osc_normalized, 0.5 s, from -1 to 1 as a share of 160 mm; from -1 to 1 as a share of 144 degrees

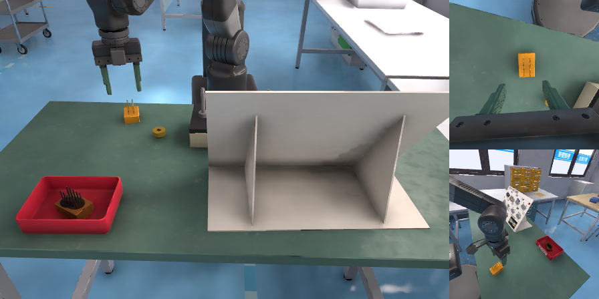R 370 -304 104, 1 0 -100, -20 98 0, 64. Base. Camera 1195 -120 485, -81 8 -58, 9 100 1

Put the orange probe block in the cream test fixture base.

[-0.114, 0.018, -0.115, 0.001, 0.002, -0.020, -0.16, 0.000, 0.000, 0.000]
